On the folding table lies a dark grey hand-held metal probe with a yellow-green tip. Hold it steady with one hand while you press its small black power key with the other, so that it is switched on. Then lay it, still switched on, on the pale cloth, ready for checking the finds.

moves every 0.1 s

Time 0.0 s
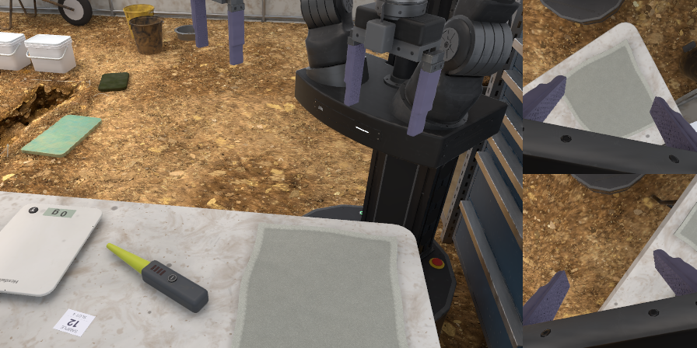C535 R477574458500600500562500421110e509499536 L543578400500600500562500421110e603493457

R501499501500500500460 L501499501500500500460
R499502495499502500460 L495503497500503501460
R495506486498504500460 L487508492500507504460
R491510476497507499500 L478513486500510506500
R489513468496509499460 L470517481499514507460
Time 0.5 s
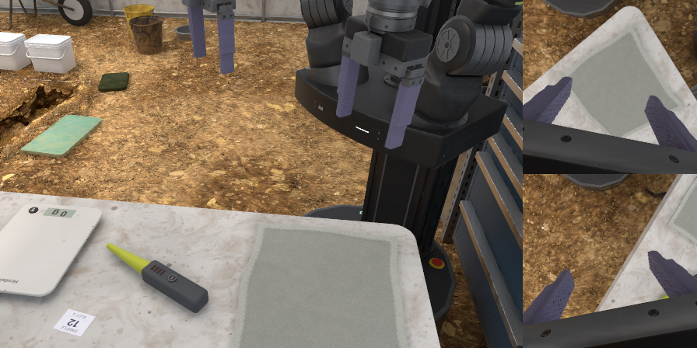C535 R474578451501600497555497416092e507500531 L536582395494600500551503414091e605495448

R488515465495510499460 L467519479499516509468
R489515464495510499460 L466520479500516509500
R489515465495510499460 L466520481500516509500
R488516465495510499460 L466521481499516509500
R488515466495510499460 L466520482499516509500
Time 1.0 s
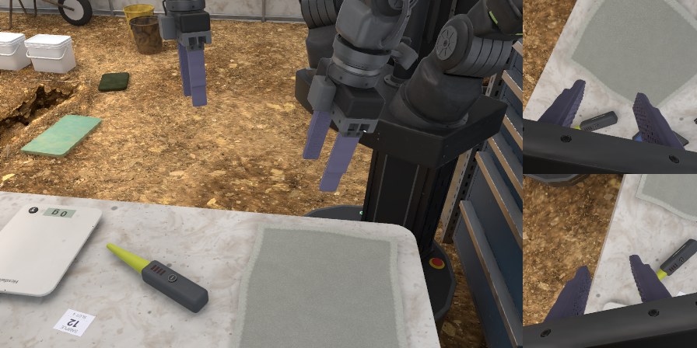C535 R467587430502599489538489408047e501507516 L517594384479598505522509403064e609510413

R489515465494510500460 L466521483499516509500
R489516464494510500460 L467522482499516509500
R489516465495510499466 L467521483499516509500e486537469
R490516466495510499500 L468522483499516509500
R491517465494510499500 L468523484499516509500
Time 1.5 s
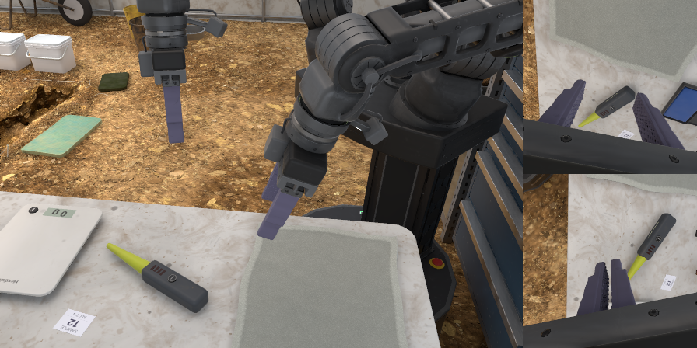C535 R461596410501598479519479404002e497517502 L498606373466593513489510401064e602530395

R491517465494510499500 L468523485499516509500
R491518466495510499500 L468524486499516509500
R493519466495510500500 L469525488499516509500
R495519466495510500500 L469526489499516509500
R498519468495510499500 L471526492499515509500
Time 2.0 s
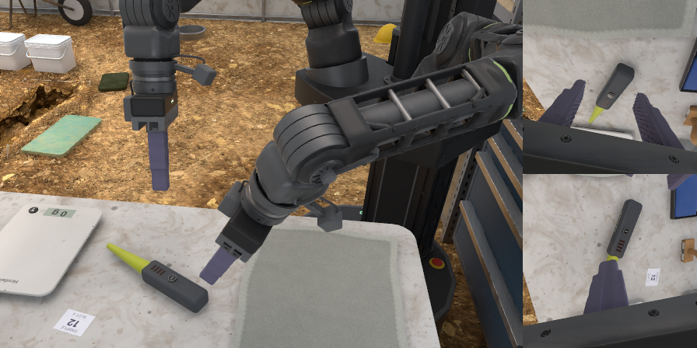C535 R458607390498596471499471404000e496532487 L481621366457587525458506409064e588552387

R500519471495509499500 L475527496499514508500
R502516477495507500500 L481524499499512507500
R505513483496506500500 L487519502499509505500
R504508491498504500500 L493511503499505503500
L497503502499502501500
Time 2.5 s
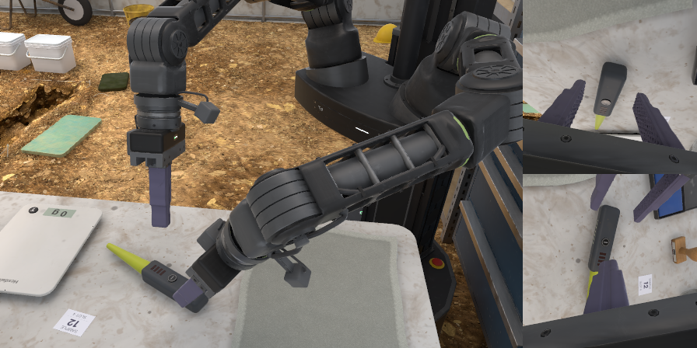C535 R459615380496594466488466407000e498542480 L473632365454583532443501418064e577565387

hold
hold
R501499502 L501499501
hold
L500501501
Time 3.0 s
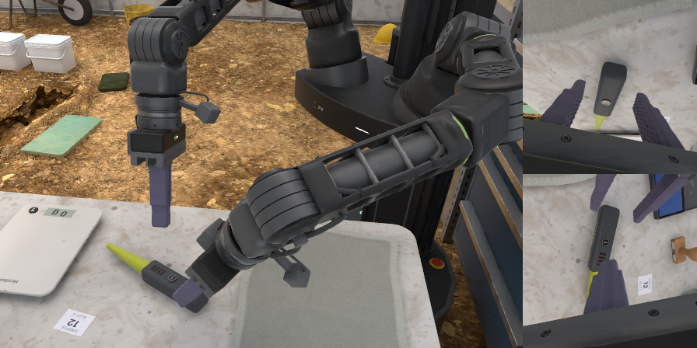C535 R459615380496594466489466407000e498542480 L473632365454583532443500418064e576565387

L498510502
L496518504500499501460
Re499503499 L494518505500499501460e495514501
L493515505499500500460e493512502
L494510505
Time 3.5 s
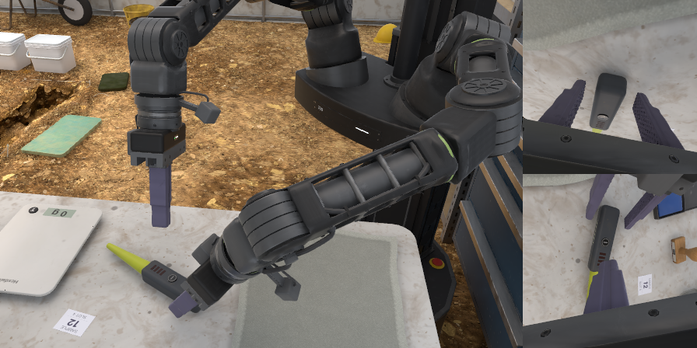C535 R459615380496594466489466407000e498542480 L470640367454583532443500418059e574570388

L497506504
L499502502500499500460
L500500502500499500460
L500499502500500500464
hold
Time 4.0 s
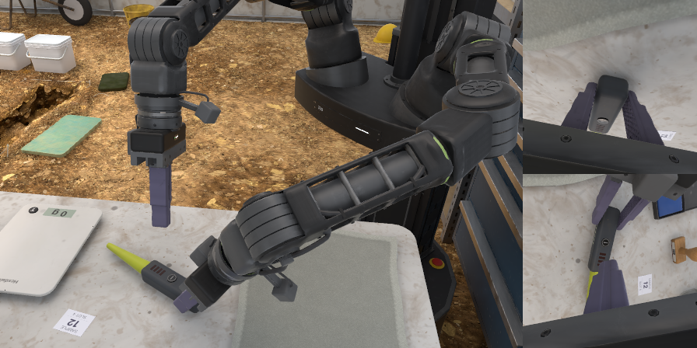C535 R459615380496594466489466407000e498542480 L469642368454583531444500417035e574571388

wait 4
L501498502
hold
hold
R502499500 L501496501
R510499494 L503488501
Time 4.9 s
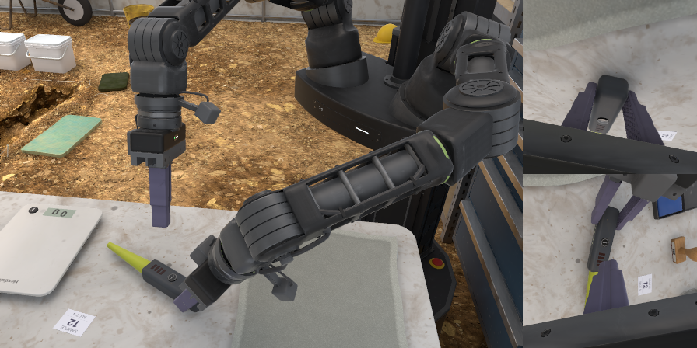C535 R459615380496594466489466407000e498542480 L469641368454583531444500417035e574571388

R520499488 L507478500
R530502481 L517472499
R533506478 L526471499
R526511484 L526478499
R514512492499500500500 L519486500
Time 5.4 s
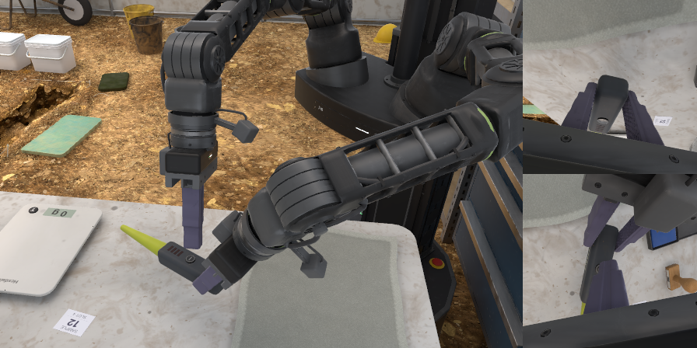C535 R473618370496594467489466407000e506548473 L479629367454583531444499417035e585562385

R505508497 L510494501
L503497501
hold
R500498502
hold
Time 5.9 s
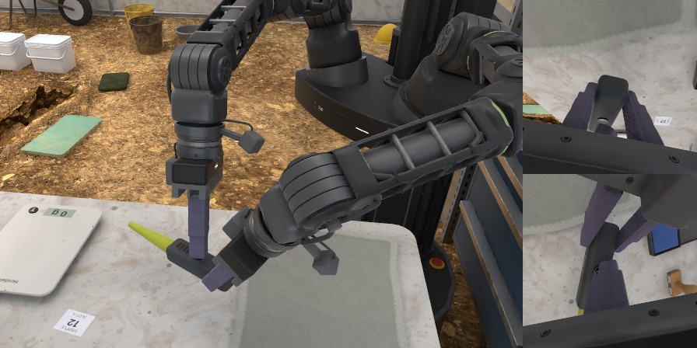C535 R474620369496594466489466407000e506549472 L482628367454583531444500417035e587561385

hold
R500499503
R501498504
hold
hold
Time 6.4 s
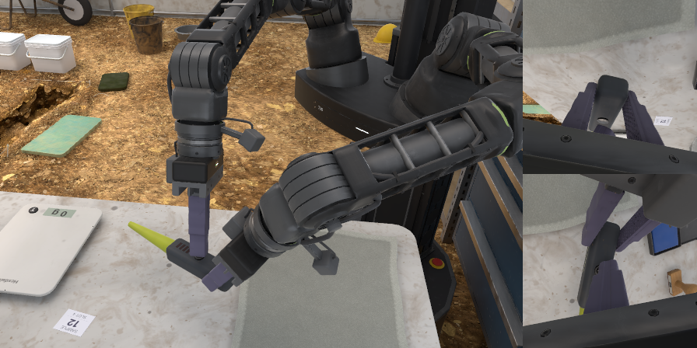C535 R474620369496594466489465407000e506548473 L482628367454583531444500417035e587561385

R500499502
hold
R500500502
R500504501
R500508500
R500508501
R500505502
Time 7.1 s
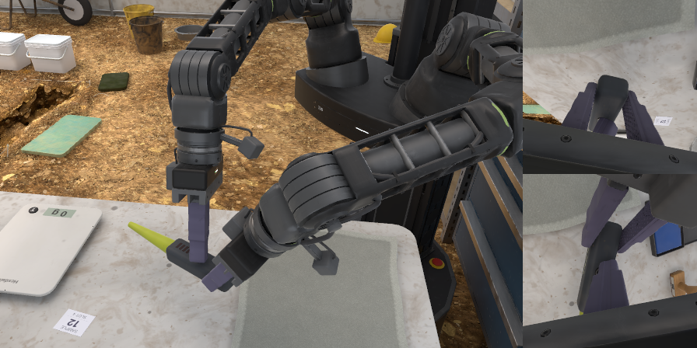C535 R474623369496594466489466407000e506550472 L482628366454583531444500417035e587561385

R500503502
R500498502
R500485502
R500478502
R501485502
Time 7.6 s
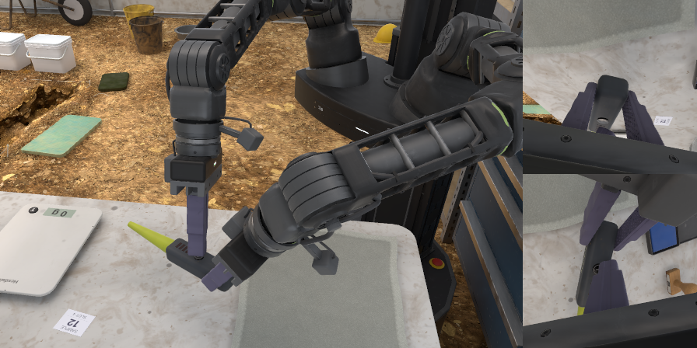C535 R474618369496594466489465407000e506549472 L482628367454583531444500417035e587561385

hold
hold
R500487508 L516498500e513502497
R500474515 L532498499
R502466527500500500500 L545498498
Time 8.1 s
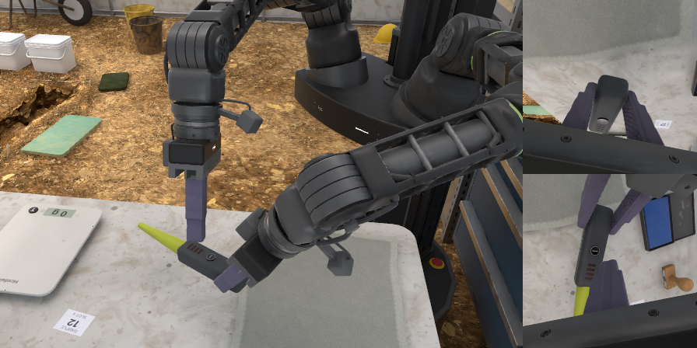C535 R474612372496594466489465407000e506541475 L488628366454583531444500417035e594560384

R502468540501500499540 L551500497
R501473548500500499540 L553501496
R501481551500500500540 L553502496
R502487551501500500540 L553505497e541501508
R503491547501500499540 L553508497
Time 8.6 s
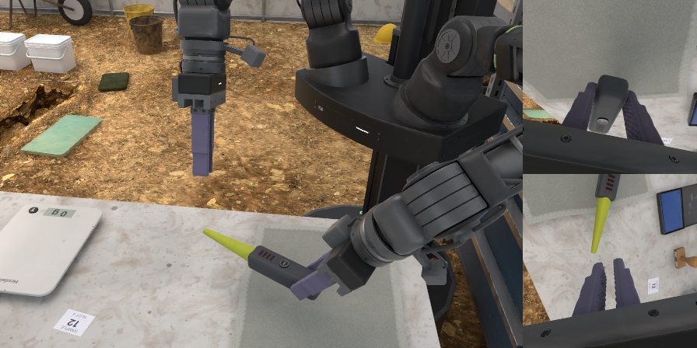C535 R475599396496594465488465407017e504514498 L517629364454583531444499417035e619556388

R502495537501500499540 L552512497
R501497527501500500540 L548515497
R500499515501500500540 L535517497501500500500
R500500506501500500540 L520515499
R500500502500500500540 L509512500
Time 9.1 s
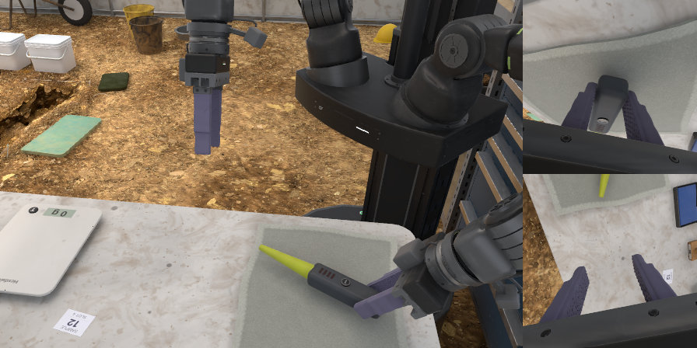C535 R475598408496594466488466407062e505508508 L539638362453583532444500417035e633559393

R500499501500500500540 L504509501
R500499501500500500539 L501504501
hold
hold
hold
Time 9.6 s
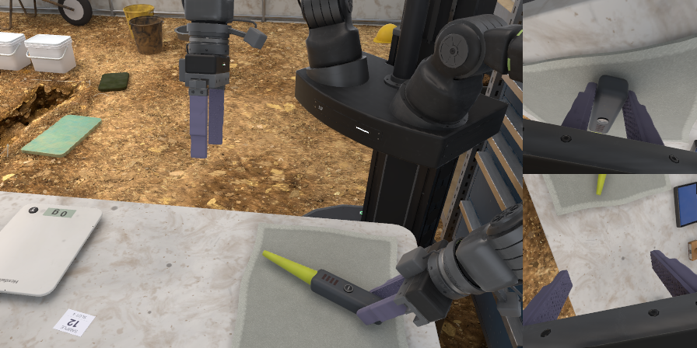C535 R475598408496594466488466407107e505508508 L540641362454583532444500417035e634560392

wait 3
R500499501
hold
R500499501
hold
hold
L500500501499500500525
hold
hold
